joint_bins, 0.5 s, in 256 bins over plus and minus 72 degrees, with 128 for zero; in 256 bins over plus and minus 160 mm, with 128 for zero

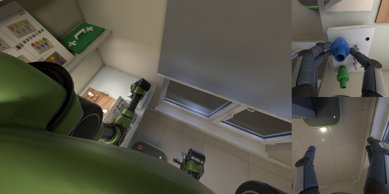R joints -1 -38 112 0 -108 1, 152 -219 70, 11 0 -99, 99 0 11, 126, tips 0 -75 146, 12 74 147, -12 74 147. L joints -1 -1 97 -39 -91 -100, 468 284 150, 0 -1 -100, 13 99 -1, 41, tips 0 30 145, 12 -28 146, -12 -28 146. Torso joints 784. Base. Head 25 62. Camera 90 28 991, 43 20 -88, 42 -91 0

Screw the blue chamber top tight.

128 128 128 128 128 128 255 128 128 128 128 128 128 128 128 128 140 117 138 173 171 37 53 128 130 129 128 127 129 128 128 129 128 128 128 128 128 128
